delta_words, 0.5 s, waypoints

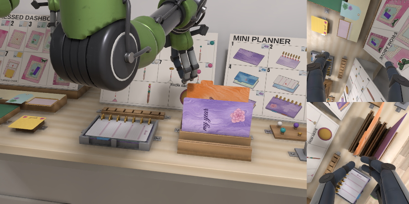R 95 242 860, 21 96 19, 43 9 -90, 13, tips 0 -15 146, 12 15 147, -12 15 147. L -318 187 1128, 8 100 -3, -5 3 100, 126, tips 0 75 145, 12 -74 147, -12 -74 147. Base. Camera 434, 1 35 94, 100 -3 0

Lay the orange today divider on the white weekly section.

R right 129 up 2 near 1 tipaway 3 cw 33 tipleft 16 open 1t500500500i500500500m500500500 L right 1 B500500500
